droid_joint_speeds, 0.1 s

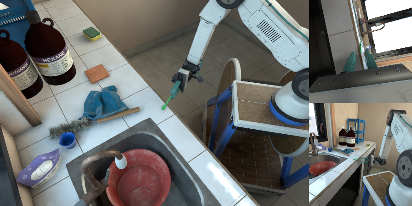R joints 118 57 115 81 91 -81, 219 -533 803, 95 -32 0, 0 0 100, 30. Camera 866 -503 1555, -60 -11 -79, -19 98 1

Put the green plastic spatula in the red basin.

[-0.10, 0.00, 0.00, 0.10, -0.01, 0.00, 0.73]
